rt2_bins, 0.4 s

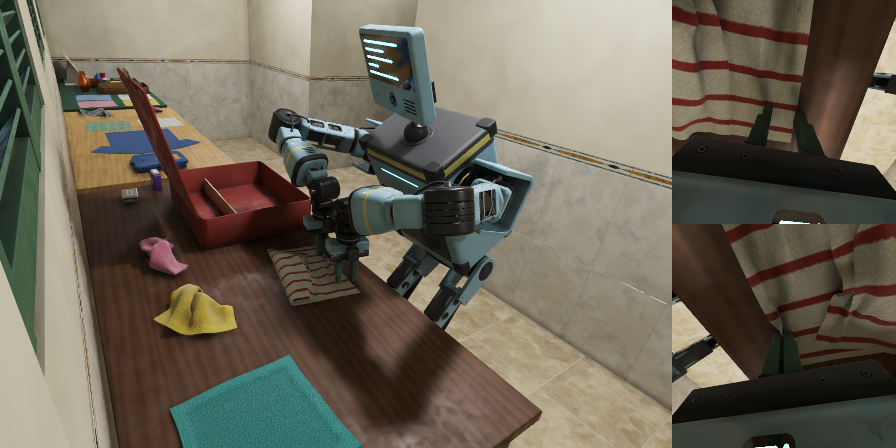R 391 -72 13, 0 0 -100, 98 -19 0, 2. L 407 91 19, -1 2 -100, -98 20 1, 32. Base. Camera 956 843 654, -50 -74 -45, -85 53 6

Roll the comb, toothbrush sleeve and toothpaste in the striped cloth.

0 128 128 128 128 128 128 248 127 128 122 128 128 128 181 128 128 128
